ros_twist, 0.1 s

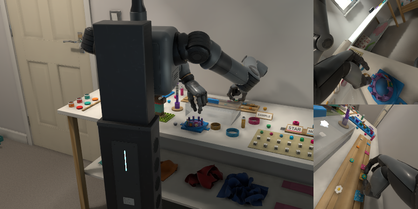R 607 -345 24, 0 2 -100, 38 92 2, 6, tips 17 29 108, 25 60 109, 6 44 65, -13 41 59. L 265 -193 99, -1 -14 -99, 57 81 -12, 10, tips 17 -28 124, 25 -65 125, 6 -44 75, -13 -40 67. Base. Camera -1179 -463 725, 88 29 -38, 30 -95 -3

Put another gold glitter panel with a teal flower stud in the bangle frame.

right_twist: {linear: {x: -0.036, y: 0.044, z: 0.129}, angular: {x: 0.41, y: 0.31, z: -0.32}}
right_gripper: {position: 0.000}
right_thumb: {thumb_x: 0.000, thumb_y: 0.000, thumb_z: 0.000}
right_index: {index_x: 0.000, index_y: 0.000, index_z: 0.000}
right_middle: {middle_x: 0.000, middle_y: 0.000, middle_z: 0.000}
right_ring: {ring_x: 0.000, ring_y: 0.000, ring_z: 0.000}
left_twist: {linear: {x: 0.102, y: -0.009, z: 0.117}, angular: {x: -0.42, y: -0.06, z: 0.67}}
left_gripper: {position: 0.010}
left_thumb: {thumb_x: 0.000, thumb_y: 0.000, thumb_z: 0.000}
left_index: {index_x: 0.000, index_y: 0.000, index_z: 0.000}
left_middle: {middle_x: 0.000, middle_y: 0.000, middle_z: 0.000}
left_ring: {ring_x: 0.000, ring_y: 0.000, ring_z: 0.000}
cmd_vel: {linear: {x: 0.000, y: 0.000}, angular: {z: 0.00}}
